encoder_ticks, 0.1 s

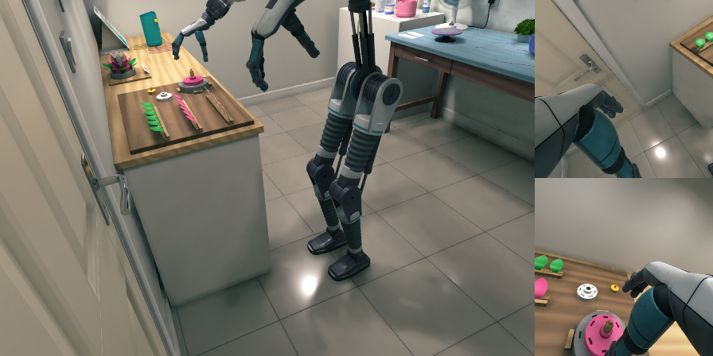R joints 89 107 -111 122 23 -26 84, 441 -591 961, 22 12 -97, 91 -38 16, 110, tips 21 -7 153, 34 123 155, 9 123 154. L joints 94 89 -79 139 78 -80 51, 419 350 1148, -30 0 -96, -96 0 30, 119, tips 22 14 152, 30 -130 154, 6 -130 154. Torso joints 554. Base. Camera 780 1089 1398, -30 -77 -56, -91 41 -7
3056,3269,782,3436,2313,1747,2999,110,21,-7,153,34,123,155,9,123,154,3113,3055,1149,3627,2936,1135,2630,119,22,14,152,30,-130,154,6,-130,154,554,0,0,2048

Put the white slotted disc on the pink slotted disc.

3045,3253,797,3428,2329,1742,2982,108,21,-5,153,34,122,155,9,121,154,3113,3054,1148,3626,2935,1135,2630,119,22,14,152,30,-130,154,6,-130,154,554,0,0,2048
